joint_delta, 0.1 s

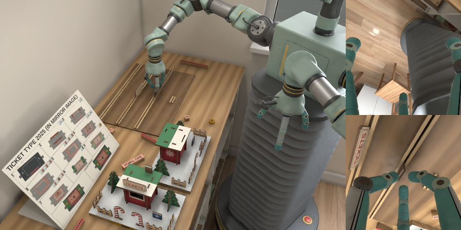R joints 36 96 -67 100 -109 69 45, 284 -596 75, 0 0 -100, -51 86 1, 20, tips 0 -18 146, 16 9 147, -15 9 147. L joints 99 27 -74 134 -112 122 -22, 310 89 317, 0 0 -100, 0 -100 0, 142, tips 0 82 147, 71 -41 147, -71 -41 147. Torso joints 397. Base. Camera 1062 436 1053, -48 -56 -67, -76 65 0

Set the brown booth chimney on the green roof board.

R497494495494499491503501t500499500i500500500m500500500 B500500500
